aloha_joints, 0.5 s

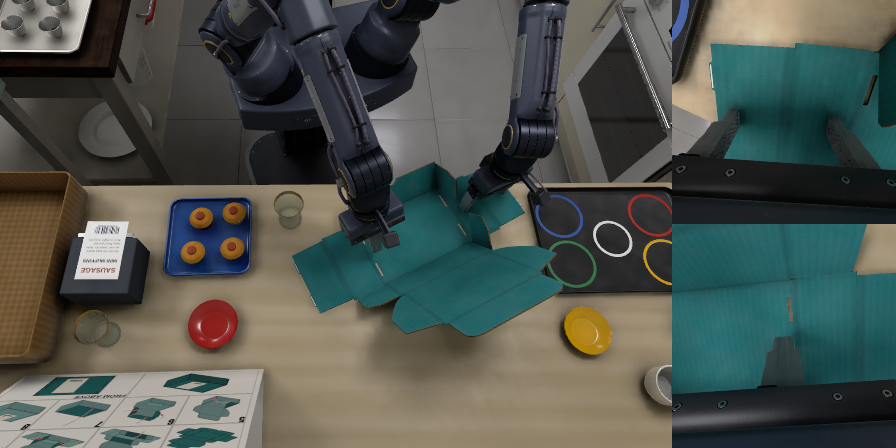R joints -39 48 -34 87 13 42 -2, 561 -56 45, 22 12 -97, 14 -99 -9, 0. L joints 5 40 8 89 -31 57 28, 519 217 15, 0 0 -100, 14 -99 0, 90. Torso joints 480. Base. Camera 834 -274 875, -37 17 -91, 32 94 5
[0.082, 0.691, 0.148, 1.552, -0.538, 0.992, 0.496, 0.82, -0.681, 0.842, -0.592, 1.511, 0.233, 0.731, -0.036, 0.00, 0.480, 0.000, 0.000, 0.000]

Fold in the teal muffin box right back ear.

[0.086, 0.703, 0.145, 1.555, -0.542, 0.974, 0.496, 0.82, -0.293, 0.871, -0.453, 1.219, 0.384, 0.960, -0.315, 0.00, 0.480, 0.000, 0.000, 0.000]
